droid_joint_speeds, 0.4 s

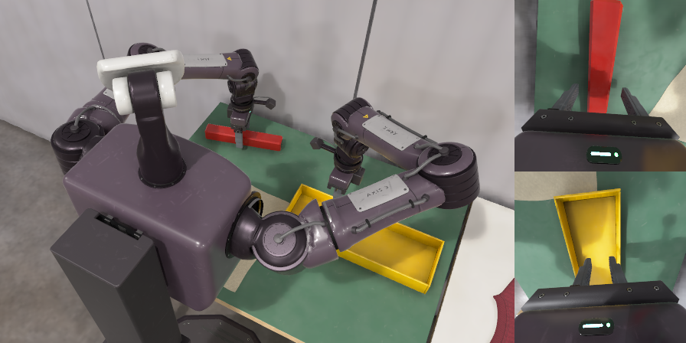R joints 116 46 -126 112 -68 10 62, 450 -219 141, 0 0 -100, 100 0 0, 32. L joints 88 17 -114 55 -68 12 57, 603 163 36, 0 0 -100, -96 -27 0, 80. Torso joints 740. Base. Camera -330 -390 1162, 56 30 -77, 48 -88 0

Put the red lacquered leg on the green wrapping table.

[0.00, 0.00, 0.00, 0.00, 0.00, 0.00, 0.00, 0.71, -0.07, -0.04, -0.02, -0.07, 0.05, -0.02, -0.01, 0.35, 0.000, 0.000, 0.000, 0.000]
